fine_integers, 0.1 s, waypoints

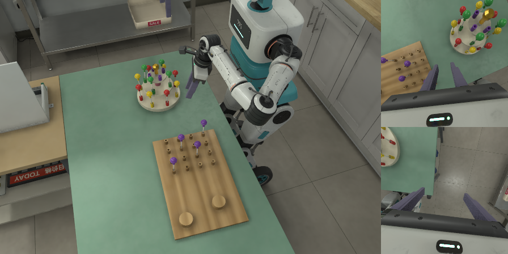R 370 -420 232, 0 0 -100, 0 -100 0, 128. L 413 150 192, 27 -12 -95, -27 -96 4, 40. Base. Camera 676 1048 1148, -18 -59 -79, -96 29 0
37025,-42005,23152,-31398,2,2,12800,41328,14964,19162,30018,-3974,4429,3964,0,0,0

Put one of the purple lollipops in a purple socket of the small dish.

37055,-41949,23182,-31413,6,2,12800,39128,22054,16995,30282,-3297,4632,3964,-3,0,0
